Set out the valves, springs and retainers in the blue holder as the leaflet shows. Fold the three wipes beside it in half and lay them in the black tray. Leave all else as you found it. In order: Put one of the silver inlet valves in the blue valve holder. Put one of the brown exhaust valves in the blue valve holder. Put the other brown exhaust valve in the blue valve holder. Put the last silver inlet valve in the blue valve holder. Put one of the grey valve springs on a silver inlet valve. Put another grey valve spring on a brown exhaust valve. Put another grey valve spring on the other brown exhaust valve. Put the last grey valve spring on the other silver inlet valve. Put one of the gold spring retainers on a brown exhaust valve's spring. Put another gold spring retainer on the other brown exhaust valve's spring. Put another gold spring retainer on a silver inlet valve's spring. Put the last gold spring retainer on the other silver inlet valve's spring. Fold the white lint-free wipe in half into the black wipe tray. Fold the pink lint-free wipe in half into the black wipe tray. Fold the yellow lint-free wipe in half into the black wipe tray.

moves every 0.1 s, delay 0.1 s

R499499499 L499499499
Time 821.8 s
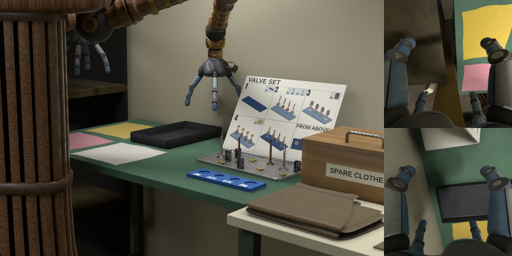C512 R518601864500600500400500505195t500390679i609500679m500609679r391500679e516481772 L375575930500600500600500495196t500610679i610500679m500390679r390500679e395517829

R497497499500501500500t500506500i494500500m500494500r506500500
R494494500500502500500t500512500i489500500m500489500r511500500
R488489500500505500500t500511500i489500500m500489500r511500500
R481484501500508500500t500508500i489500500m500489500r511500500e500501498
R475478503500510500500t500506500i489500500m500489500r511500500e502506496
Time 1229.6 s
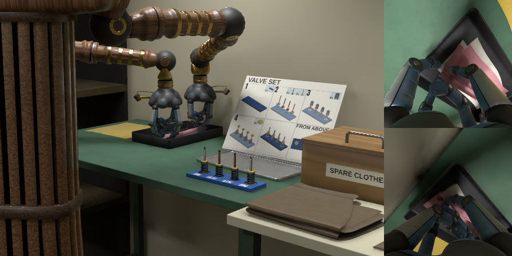C512 R504628879500600500433500426000t500535615i509500678m500493639r490500678e525520783 L470628841500600500426500567029t500517679i537500679m500468679r526500614e366544831

hold
Rt500499507i506500501r495500501
Rt500499504i506500500
Ri506500500
Ri506500500
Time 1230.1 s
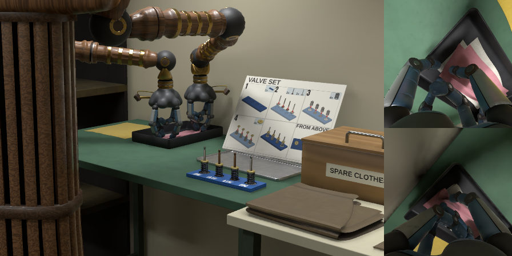C512 R504628879500600500433500426000t500535615i518500678m500493640r483500679e525520783 L470628841500600500426500567030t500517679i537500679m500468679r526500614e366544831

Rt500499505i506500500
Rt500499506i506500500
Rt500499507i506500500
Ri506500500
Ri507500500
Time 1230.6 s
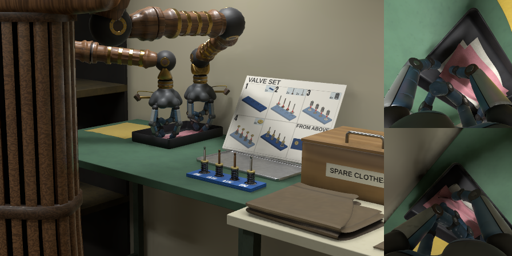C512 R504628879500600500433500426000t500535615i527500678m500493639r483500679e525520783 L470628841500600500426500567030t500517679i537500679m500468679r526500614e366544831

Ri505500501
Rt500499505
R500499498t500499504 L500499498
R502499497 L502499497
R503499495t500499505 L503499495
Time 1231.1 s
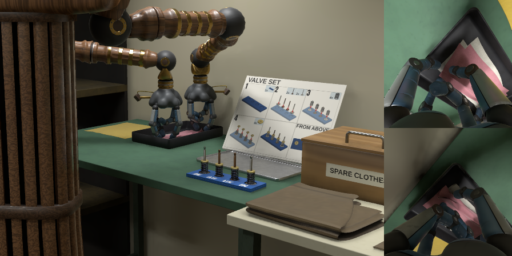C512 R504628878500600500433500426000t500535614i532500679m500493640r483500679e525520782 L470628841500600500426500567030t500517679i537500679m500468679r526500614e367544830

R504498494t500499506 L504499494
R505498494t500500507 L505498493
R505498495 L505498494
R503495496 L503495495
R501491496 L501491497
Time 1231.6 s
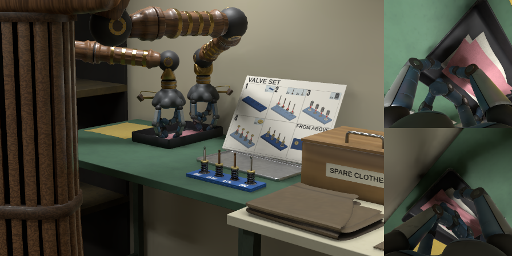C512 R507628876500600500433500426000t500535615i532500679m500493640r483500679e526520780 L473628838500600500426500567030t500517679i537500679m500468679r526500614e369544829

R500485497t500499505 L500486498
R499480499t500498504 L499481498
R500478499e499490501 L499478498
R500478498t500499505e499490501 L499478499
R499479498t500499506e499492501 L499479499
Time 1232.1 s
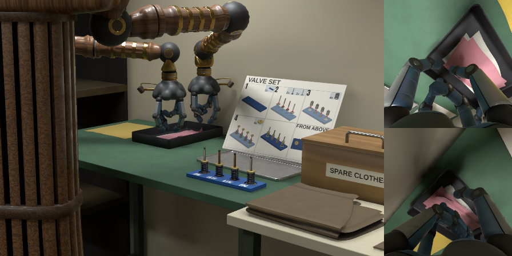C512 R508618875500600501433500426000t500535614i532500679m500493639r483500679e528514777 L473618837500600501426500567030t500517679i537500679m500468679r526500614e369539830

R499480499t500500507e499492500 L500480499
R499484499 L499484499
R499489499 L499490498
R499495499t500499507 L499495499
Rt500499505
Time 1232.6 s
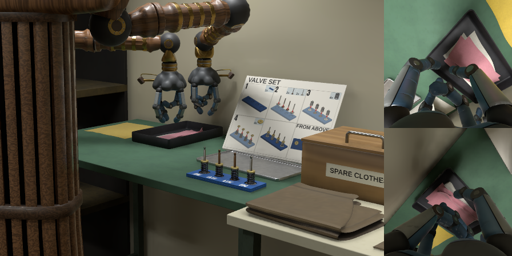C512 R508611875500600500433500426000t500535615i532500679m500493640r483500679e528510777 L474611837500600500426500567030t500517679i537500679m500468679r526500614e369536831

Rt500498504
hold
Rt500499505
R499498499t500500506
Rt500500507
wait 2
R498499499t500499507 L498499499
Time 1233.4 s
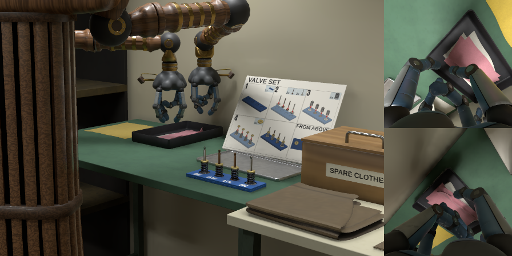C512 R508611875500600500433500426000t500535615i532500679m500493639r483500679e528510777 L474611837500600500426500567030t500517679i537500679m500468679r526500614e369536830

R496501502501499500500t500499505 L496499501
R494503506503499499500t500498504 L492499504
R490506510504500499500 L487499508e494500504
R487508513505500498500t500499505 L484499510e490498506
R486509515507500498500t500500506 L481499512
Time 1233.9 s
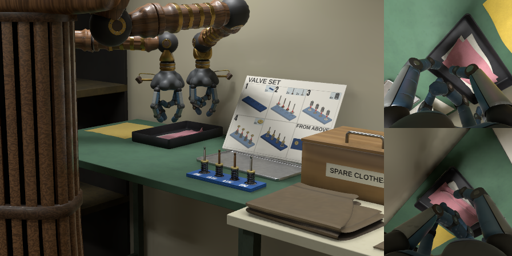C512 R505613878500600504434503425000t500534614i532500679m500493640r483500679e527511778 L471611840500600501426500567030t500517679i537500679m500468679r526500614e366536832

R485508514507500498500t500500507 L480499513
R486508514507500498500 L480498513
R486509514507499499500e494507510 L481499513
R487509514507499499500t500499507e494508510 L480499513
R487509514507500498500t500499505 L480499513
